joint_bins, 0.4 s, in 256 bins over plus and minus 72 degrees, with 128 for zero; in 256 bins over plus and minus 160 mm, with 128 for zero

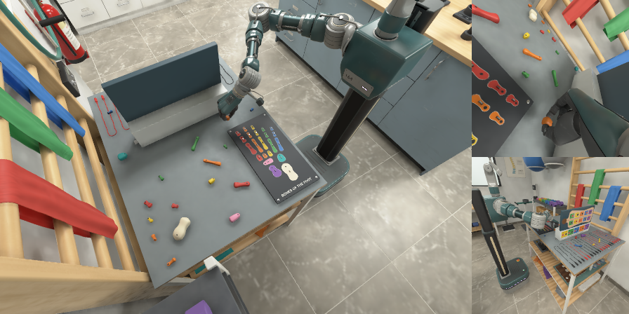R joints 75 68 -90 115 42 -65 55, 533 -276 849, 1 -20 -98, 100 2 0, 4, tips 15 32 124, 16 59 125, 6 44 69, -10 40 61, -21 40 55. Torso joints 638. Base. Camera 878 310 1692, -26 -41 -88, -82 58 -2

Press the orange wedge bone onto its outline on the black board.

133 104 129 136 127 100 152 0 128 128 128 128 128 128 128 128 125 128 129 126 128 129 126 129 128 128 128
